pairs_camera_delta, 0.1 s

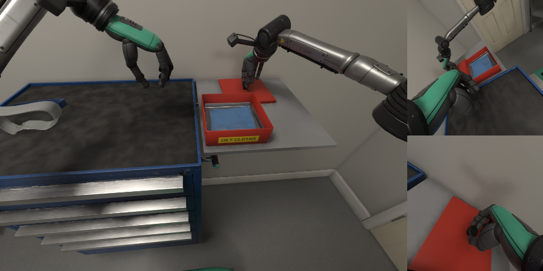R 166 -208 635, -1 70 71, 1 -71 70, 22, tips 15 28 124, 21 65 125, 4 65 125, -12 59 121, -28 61 109. L -123 -132 400, 2 70 72, -98 14 -11, 21, tips 15 -29 124, 21 -65 125, 4 -65 125, -13 -65 121, -28 -67 109. Base. Head -6 39. Camera 1306, 1 -70 -71

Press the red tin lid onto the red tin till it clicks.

R: position x=+0 y=-1 z=-1 grip=-16 thumb thumb_x=+2 thumb_y=+21 thumb_z=-7 index index_x=-1 index_y=-11 index_z=-3 middle middle_x=+0 middle_y=-5 middle_z=-2 ring ring_x=+0 ring_y=+1 ring_z=+0 little little_x=+0 little_y=+0 little_z=+0 | L: position x=+0 y=+0 z=+0 grip=+1 thumb thumb_x=+0 thumb_y=+0 thumb_z=+0 index index_x=+0 index_y=-1 index_z=+0 ring ring_x=+0 ring_y=+0 ring_z=+0 little little_x=+0 little_y=+0 little_z=+0 | base forward=+0 left=+0 turn_left=+0.0
